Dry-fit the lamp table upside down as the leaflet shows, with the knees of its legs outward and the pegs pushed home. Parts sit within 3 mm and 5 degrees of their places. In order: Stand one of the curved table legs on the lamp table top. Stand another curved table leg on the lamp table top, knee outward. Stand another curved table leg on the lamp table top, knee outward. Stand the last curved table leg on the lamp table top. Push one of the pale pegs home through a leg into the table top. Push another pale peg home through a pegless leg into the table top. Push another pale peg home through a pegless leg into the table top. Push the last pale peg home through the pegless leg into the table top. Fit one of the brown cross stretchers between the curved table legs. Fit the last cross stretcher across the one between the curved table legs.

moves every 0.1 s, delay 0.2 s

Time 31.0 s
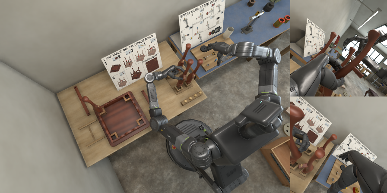C571 R603714385500600500450500586096t515488623i521606624m504606625r487607622l472604602e683705378 L558736366594513468466520408025t514475624i524435625m506434625r490458556l478458551e518761285

L471462488500481499500e477494471
L471463488500481499500e480492472
L471464488500482500500
L471465488500481500500
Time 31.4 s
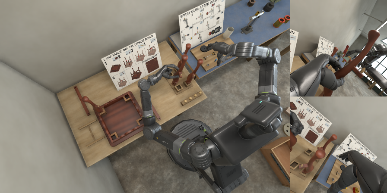C571 R603714385500600500450500586096t515488623i521606624m504606625r487607622l472604602e682705378 L546720362599513496493520402025t514475624i524435625m506434625r490457556l478458551e507758272

L472467488500481499500
L471469488500481499500
L472471489500482500500
L472474489500481500500
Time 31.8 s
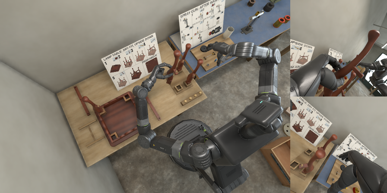C571 R603714385500600500450500586096t515488623i521606624m504606625r487607622l472604602e683705378 L533706359596513524521520404025t514475624i524435625m506434625r490457556l478458551e500753261

L471476488500481500500
L471480488500481500500
L471484489500481500500
L471489490500482500500
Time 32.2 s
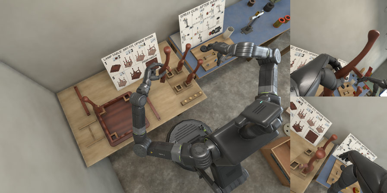C571 R603714385500600500450500586096t515488623i521606624m504606625r487607622l472604602e683705378 L519695355586513550547520414025t514475624i524435625m506434625r490457556l478458551e494745249

L470494490499482500500
L470499489499481500500
L470504488500481500500
L470509487500481500500
